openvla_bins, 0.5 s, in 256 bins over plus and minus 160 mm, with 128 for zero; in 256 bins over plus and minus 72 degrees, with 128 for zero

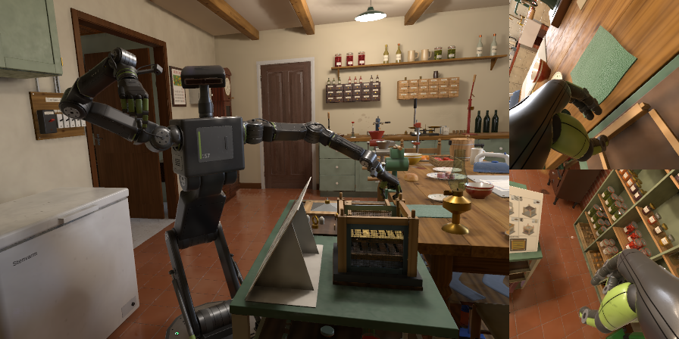R -332 -133 1008, 4 98 17, 52 12 -85, 22, tips 15 21 124, 15 72 125, 6 43 74, -10 40 66, -21 39 60. L 655 131 1666, 11 89 45, -97 -1 24, 30, tips 15 -24 124, 24 -69 125, 6 -70 126, -10 -40 66, -22 -39 59. Base. Camera 514, -4 -98 -17

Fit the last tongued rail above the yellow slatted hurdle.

128 128 128 128 128 128 57 128 128 128 128 128 128 128 128 128 128 128 128 128 128 128 134 129 143 129 128 128 81 128 128 128 128 128 128 128 128 128 128 128 128 128 128 128 128 128 128
